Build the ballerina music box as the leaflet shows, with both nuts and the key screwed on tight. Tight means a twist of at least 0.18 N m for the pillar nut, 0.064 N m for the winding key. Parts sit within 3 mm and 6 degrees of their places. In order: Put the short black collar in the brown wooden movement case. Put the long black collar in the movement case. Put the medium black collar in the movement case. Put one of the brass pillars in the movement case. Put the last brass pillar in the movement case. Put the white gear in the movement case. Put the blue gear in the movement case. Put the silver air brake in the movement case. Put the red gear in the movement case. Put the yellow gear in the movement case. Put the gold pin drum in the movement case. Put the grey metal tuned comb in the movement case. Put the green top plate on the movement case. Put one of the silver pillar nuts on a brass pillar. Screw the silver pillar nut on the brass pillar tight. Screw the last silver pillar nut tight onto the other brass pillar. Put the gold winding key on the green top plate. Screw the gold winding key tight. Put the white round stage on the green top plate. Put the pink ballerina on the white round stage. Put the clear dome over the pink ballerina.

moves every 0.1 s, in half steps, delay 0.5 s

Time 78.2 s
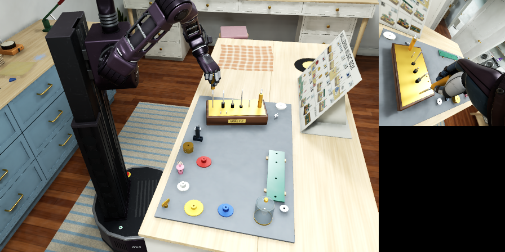C540 R515657512502600500562499421008t513530604i520551605m505550605r492535547l482535543e482570485

R496506502
hold
hold
R498520504
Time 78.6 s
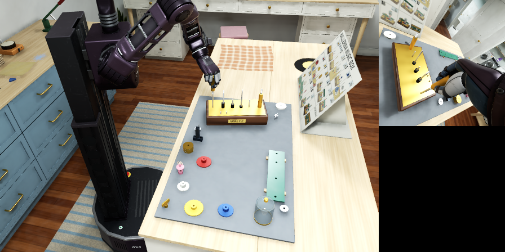C540 R515659513502600500562499421009t513529604i520550605m505550605r491536547l482535543e483571486

R498540502
R498552502
R498554502
R496556504
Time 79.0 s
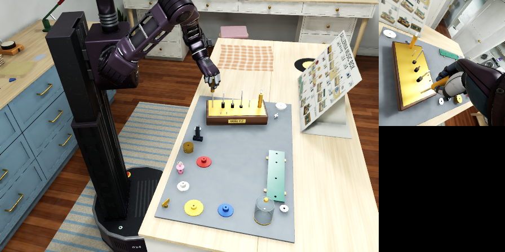C540 R515660512502600500562499421009t512529604i520550605m505550605r491536547l482535543e483571486

R496556504
R498548502e531548484
R498538502e526540478
R496522502e514524479
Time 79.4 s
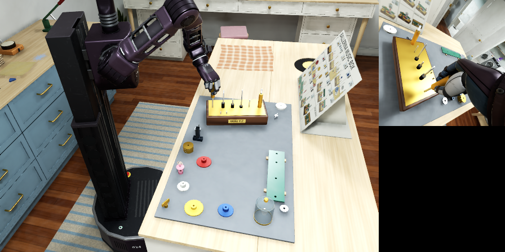C540 R515670512502600499562499421009t512529604i520550605m505550605r491536547l482535543e488577489

hold
hold
hold
hold
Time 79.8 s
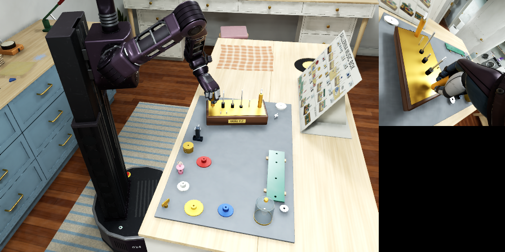C540 R515680512502600500562499421009t512529604i520550605m505550605r491536547l482535543e494586490

Rt501507498i500497499m500496498
Rt500501500i500501500m500499500
Rt500498500i500502500m500502500
Rt500496500i500504500m500504500
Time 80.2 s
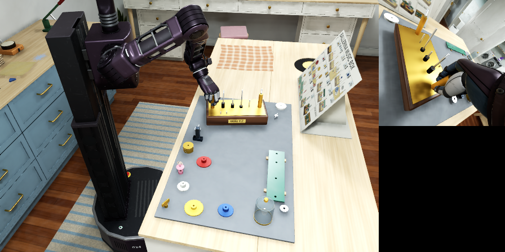C540 R515680512502600500562499421011t513528605i520551605m505550605r491536547l482535543e494586490

Rt500490500i500510500m500510500r500500501l500500501
Ri500508500m500509500r500500503l500499504
Rr500498505l500499503
Rt500498500m500501500r500499503l501498503
Rr500498503l501499503
Rr500499504l501500503
Rr500499503
hold
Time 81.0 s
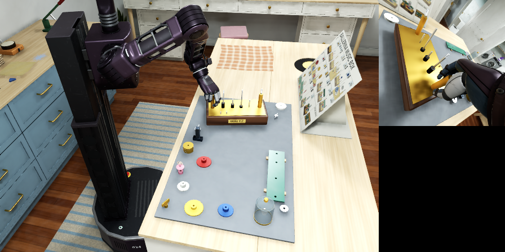C540 R515680512502600500562499421029t512519605i520560605m505560605r491536549l481534545e494586490

R498490502r500500501l500500501
R498470502
R498444502
R496420504
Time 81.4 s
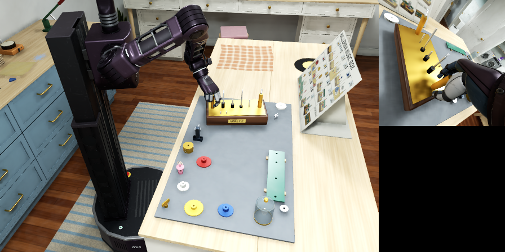C540 R515680512502600500562499421030t512518605i520561605m505560605r491534554l482533549e494586490

R501412490498498500500e456442449
R509418467498496500500e444436442
R515444439500494500500e452456424
R520482415500494500500e469490403
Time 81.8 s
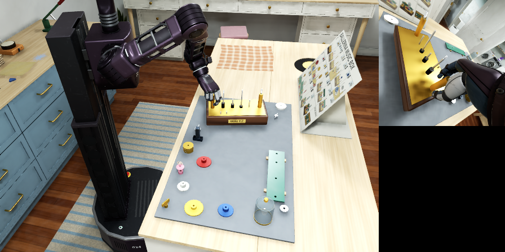C540 R515676512502600499562499421030t512518605i520561605m505560605r491533555l482533550e492582488

R526510400500492500500
R524520395500490500500e486544371
R518522397500490500500e483566352
R510524396498490500500e471584351
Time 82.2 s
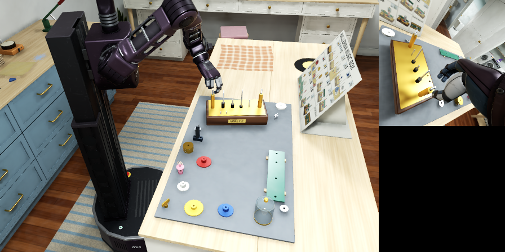C540 R517659507502600499563498423030t512518605i520561605m505560605r491534555l482533550e481570479

R504526394498490500500e453594356
R496528395500490500500e437598371
R490528399500490500500e423600382
R482530398498490500500e410608395
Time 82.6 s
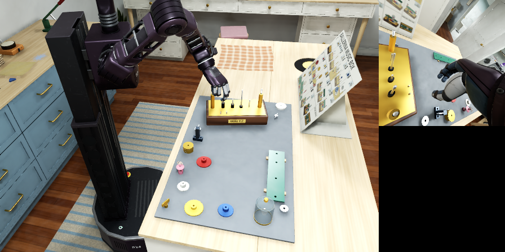C540 R522660487501600500568499427030t512518605i520561605m505560605r491534555l482533550e478576455

R471530402498488500500e396618410
R463530405500488500500e383628425
R451532410500488500500e379630449
R438534413500488500500e374622470
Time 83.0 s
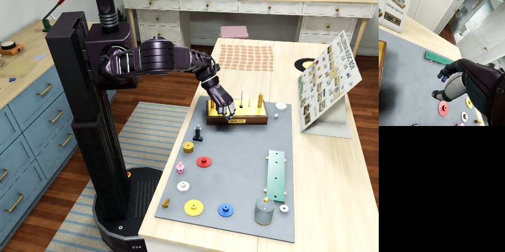C540 R523665464501600500574500432030t512518605i520561605m505560605r491534555l482533550e465595428

R430530423500486500500e374596491
R421528428498488500500e379564505
R413522435498488500500e381532513
R406514445498488500500e382504519
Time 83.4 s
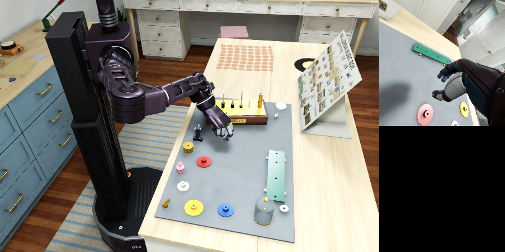C540 R517671443500600501579500439030t512518605i520561605m505560605r491534555l482533550e442621413

R413518455498490502500e402490521
R430536467500492502500e430496521
R457548481e465504513
R481548493
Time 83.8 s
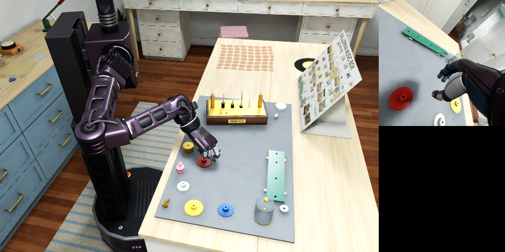C540 R503677427501600501585500447030t512518605i520561605m505560605r491534555l482533550e414637414

R494534502500500500500
R498516504
hold
R498502504
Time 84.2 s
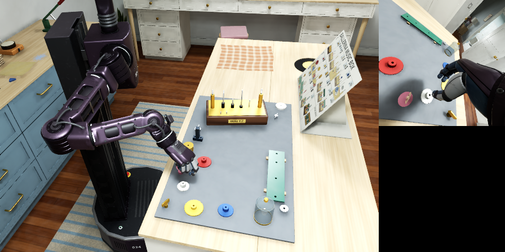C540 R486682417500600500588500453030t512518605i520561605m505560605r491534555l482533550e396637419

hold
hold
hold
hold
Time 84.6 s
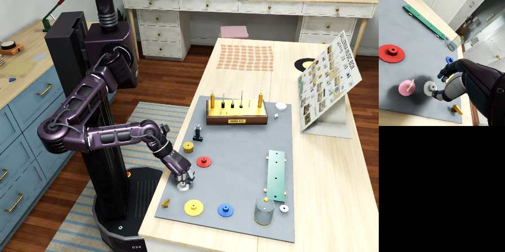C540 R485688417500600500588500453030t512518605i520561605m505560605r491534555l482533550e395638419

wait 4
R498516504
R498530504
R496536504
R496530504
R496518504
hold
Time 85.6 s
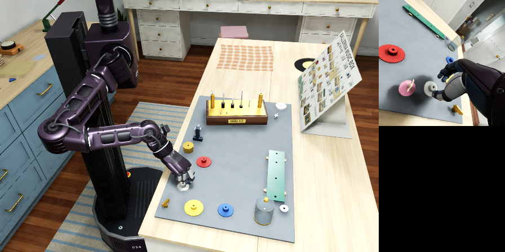C540 R486688417500600500588500453030t512518605i520561605m505560605r491534555l482533550e396638419

hold
hold
Rt500507500i500496500m500495500
hold
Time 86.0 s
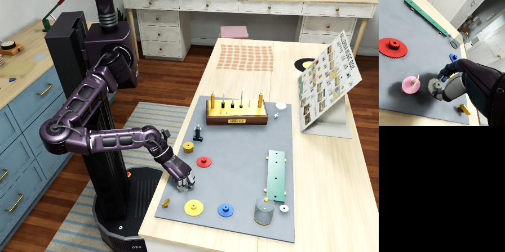C540 R485695417500600500588500453030t512518605i520561605m505560605r491534555l482533550e396638419

Rt500506500i500495500m500495500
Rt500506500i500495500m500495500
Rt500505500i500495500m500495500
Rt500506500i500495500m500495500
Rt500501499i500495500m500500499
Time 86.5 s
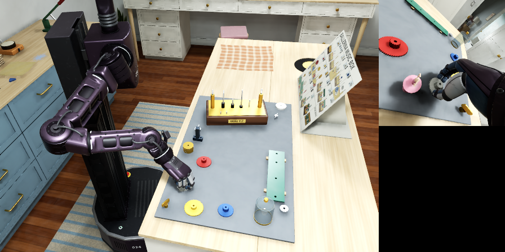C540 R485695417500600500588500453022t512523605i520558605m505556605r491534555l482533550e396638419

Rt500505499i499499500m500498499
Rt501511497i499497499m500495498r500500499l500500499
Rt501514496i499496498m500493498r500500497l501500498
hold
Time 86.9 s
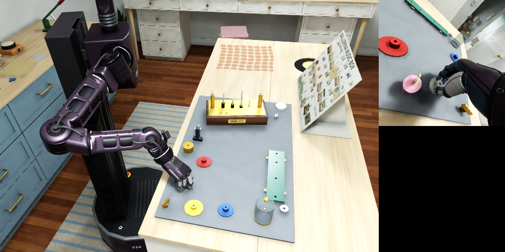C540 R485695417500600500588500453013t513527605i520552605m505552606r491534555l482533550e396638419

Ri499494498l501500498
Rm500493497r500500498l500500498
Rr500500498
hold
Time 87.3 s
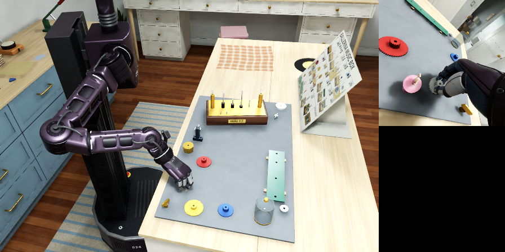C540 R485695417500600500588500453010t513529605i520552605m505552606r491534554l482533549e396638419

R498498502t501513495r500500498l500501498
R502480504r500500498e515498493
R507460511r500501498
R534458531500502500500t501513496i498493498m499492497r500501498l500501498
R563466549500506500500
R582470562500508500500r500501499
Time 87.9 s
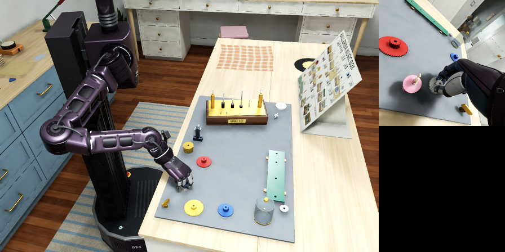C540 R485695417500600500588500453010t513529605i520551605m506551605r492533551l482533546e396638419

R585474569500508500500t500516495r500501499
R583476574500508500500t500516494r500501499
R580474578500508500500i499492497r500501499
R576472580500508500500
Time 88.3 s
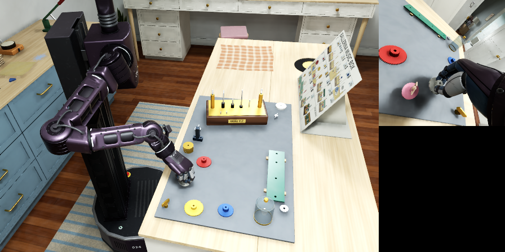C540 R490688421500600500588500452010t513529605i520551605m505551605r492534548l482535544e405637415

R574472582500508500500
R570474585500508500500
R566474587500508500500e619452551
R563474591500508500500e612446563
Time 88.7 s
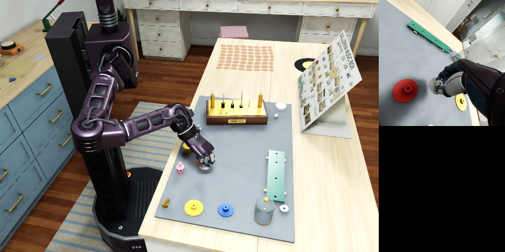C540 R509682434500600500584500447009t513530605i520552605m505551606r492535547l482535543e433627412

R559472593500508498500e604434578
R557472599500508498500e596430589
R553470598500508500500e583432598
R547470600500508500500e570440604
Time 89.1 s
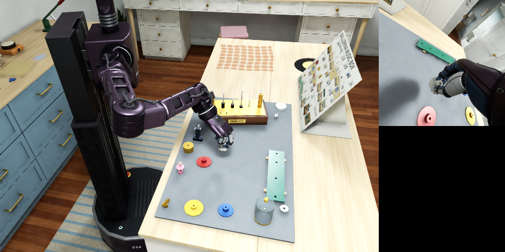C540 R524676451500600500581501441009t513529605i520551605m505551606r492536547l482535543e460617419

R543472601500508500500e560450607
R538472605500510498500e552458612
R536472605500510498500e542472607
R530472607500508500500e532478609
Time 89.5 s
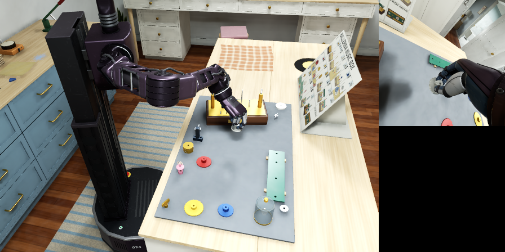C540 R537671470500600500577500436009t513529605i520551605m505551606r492536547l482535543e480602438

R526480604500506500500t499515495i499493498e528492602
R520512584500506498500
R512546557
R504556526500502500500
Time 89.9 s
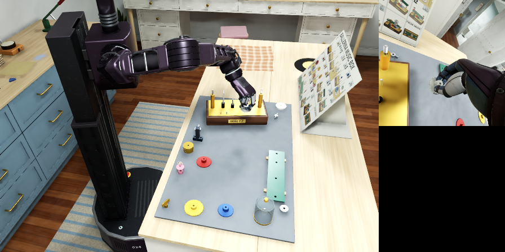C540 R547665491500600500572500431009t513530605i520551605m505551606r492536547l482535543e491592462

R499544508
R496524502
hold
hold
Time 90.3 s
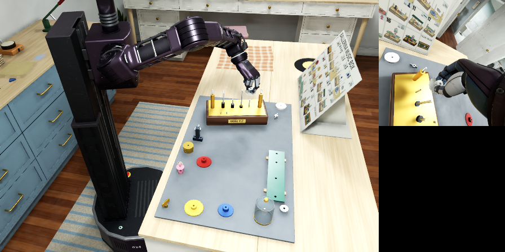C540 R553664509500600500569500427009t512529605i520551605m505551606r492536547l482535543e497593480

hold
R496502502
hold
hold
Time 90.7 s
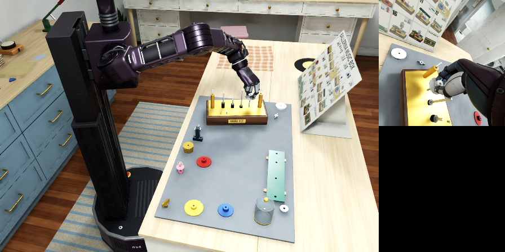C540 R553672511500600500569500427009t512529605i520551605m505551606r492536547l482535543e499597481

hold
hold
hold
hold
R496500502
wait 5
R496502502
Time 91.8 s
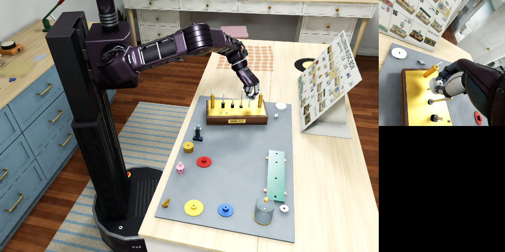C540 R553672511500600500569500427009t512529605i520551605m505551606r492536547l482535543e499597481

R496504502
R496506502
R496510502
R496512502
R496514502
R496514504
R496512504
Rt501515495m500491496
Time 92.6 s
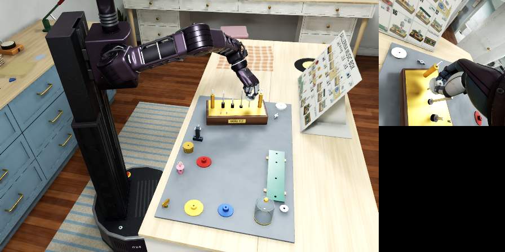C540 R553672511500600500569500427009t512529605i520551605m505551606r492536547l482535543e499597481

hold
R496500502
hold
hold
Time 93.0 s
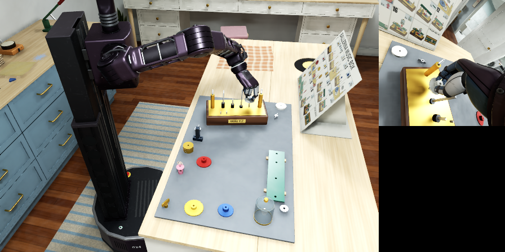C540 R553675511500600500569500427009t512529605i520551605m505551606r492536547l482535543e499599482

R496514502
R496532502e506520500
R498540502
R498534504
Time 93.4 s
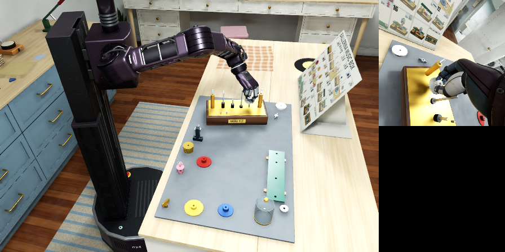C540 R553675511500600500569500427009t513529605i520551605m505551606r492536547l482535543e499599482

R496522502
hold
hold
Rt500513496m500493497
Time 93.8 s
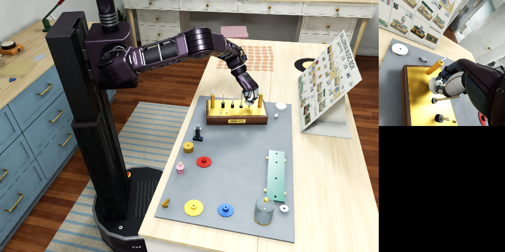C540 R553679511500600500569500427009t513529605i520551605m505551606r492536547l482535543e500601483

Rt500505499i499497499m500497499
Rt500499500i500501500m500501500
Rt500498500i500503500m500503500
Rt500496500i500505500m500505500
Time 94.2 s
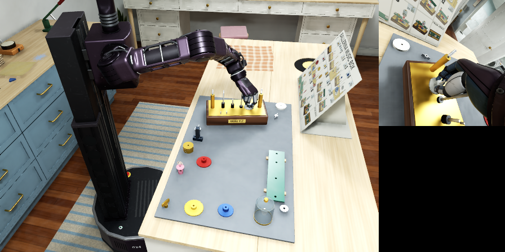C540 R553683511500600500569500427010t513529605i520551605m506551606r492536547l482535543e501603483

Rt500489500i500510500m500510500r500500502l500499502
Rt500491500i500507500m500507500r500499503l501498503
Rt500495499i500503500r500499506l500499503
Rr500499505
Rl500500501
Rr500500502l500500501
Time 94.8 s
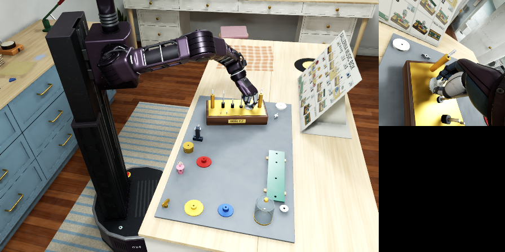C540 R553683511500600500569500427022t513523605i520557605m505557606r492536547l481535543e501603483

Rr500500502
R498498504l500500501
R498484504l501500501
R496462502l501500501
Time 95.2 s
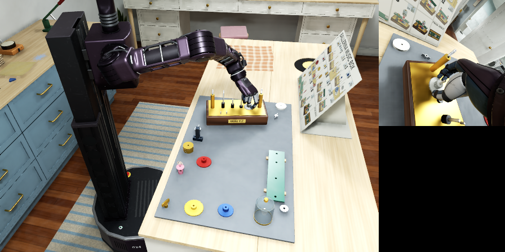C540 R553683511500600500569500427030t513518604i520560605m506561606r492534554l481533547e501603483

R496434500l500500501
R494414498l500500501e482454479
R488420475500498500500l500500501
R480438444500494500500l500500501
R474472418500492500500
R469502401500490502500
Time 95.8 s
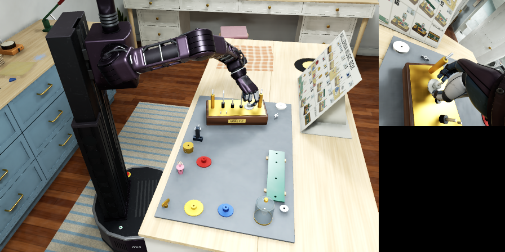C540 R553678511500600500569500427030t513518604i520560605m506561606r492534555l482533548e499599482

R468522397500490502500l501499501e463506399
R467526399500490500500
R467526399498490500500e454534392
R465526399498490500500e448554386
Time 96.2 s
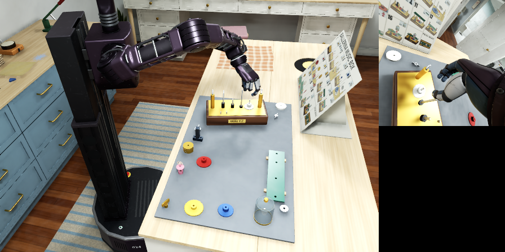C540 R551663503501600500571500429030t513518604i520560605m506561606r492534555l482533549e493589470

R465526399500490500500e440566389
R467526399500490500500e430570396
R467528399500490500500e423578408
R467528399498490500500e416584417
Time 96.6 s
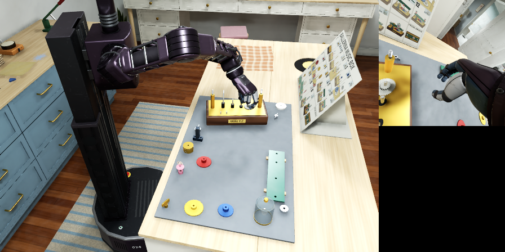C540 R545666482500600501576500435030t513518604i520560605m506561606r492534555l482532550e484592449

R467526399498490500500e415578433
R468526397500490500500e418566450
R467526399500490500500e423554462
R466526397500490500500
